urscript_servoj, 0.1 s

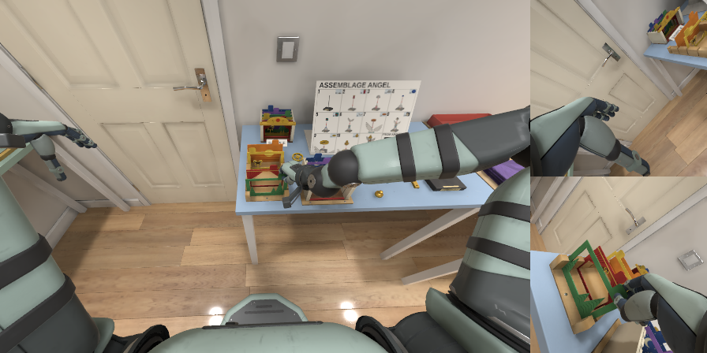R joints 137 27 44 130 35 27 -22, 485 -84 907, 21 4 -98, 90 37 21, 0, tips 18 53 94, 18 62 107, 3 56 107, -8 27 57. L joints 155 -9 -73 106 -70 -23 -7, 422 400 1090, 0 0 -100, -100 0 0, 81, tips 13 10 103, 18 -89 104, 3 -89 105, -11 -90 102. Torso joints 633. Base. Camera 131 -2 1362, 64 -2 -77, -3 -100 0
servoj([2.3976, 0.4783, 0.7701, 2.2620, 0.6064, 0.4765, -0.3772]) # right
rq_move(255) # right
set_thumb([0.018, 0.053, 0.094]) # right
set_index([0.018, 0.062, 0.107]) # right
set_middle([0.003, 0.056, 0.107]) # right
set_ring([-0.008, 0.027, 0.057]) # right
servoj([2.7125, -0.1527, -1.2745, 1.8541, -1.2252, -0.4099, -0.1285]) # left
rq_move(0) # left
set_thumb([0.013, 0.010, 0.103]) # left
set_index([0.018, -0.089, 0.104]) # left
set_middle([0.003, -0.089, 0.105]) # left
set_ring([-0.011, -0.090, 0.102]) # left
set_torso([0.633])
set_base([0.000, 0.000, 0.0000])

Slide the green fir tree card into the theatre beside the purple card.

servoj([2.4838, 0.4903, 0.7948, 2.2575, 0.6376, 0.3779, -0.3523]) # right
set_thumb([0.019, 0.065, 0.084]) # right
set_index([0.018, 0.055, 0.106]) # right
set_middle([0.003, 0.051, 0.105]) # right
set_ring([-0.007, 0.027, 0.057]) # right
servoj([2.7134, -0.1530, -1.2754, 1.8557, -1.2256, -0.4100, -0.1298]) # left
set_base([0.000, 0.000, 0.0001])
